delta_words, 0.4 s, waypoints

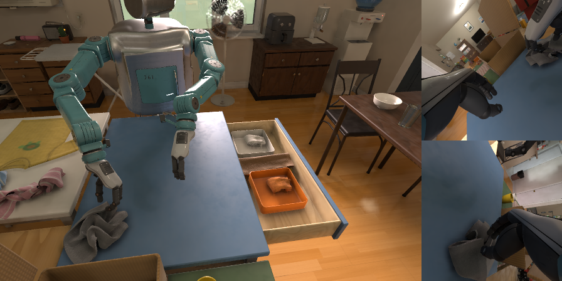R -325 592 422, -30 89 -33, 87 12 -48, 28, tips 15 25 124, 21 69 125, 4 68 125. L -95 540 503, 0 98 -18, 3 18 98, 23, tips 15 -28 124, 21 -66 125, 4 -66 125. Base. Camera 785, 0 63 78, 100 -1 0

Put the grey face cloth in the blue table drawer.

R left 4 down 30 near 4 tipaway 0 close 1t500500500i500500500m500500500 L right 0t500500500i500500500m500499500 B500500500
